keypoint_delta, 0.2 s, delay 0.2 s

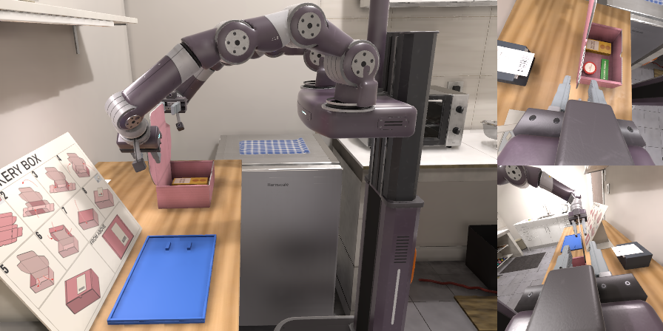R -272 229 1252, -2 0 -100, -100 0 2, 36. L -268 303 975, -2 69 73, 100 0 2, 36. Base. Camera 1378, 0 32 95, 100 1 0

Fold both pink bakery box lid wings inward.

R499500494476499500528499499 L506510522464505495518505494 B500500500
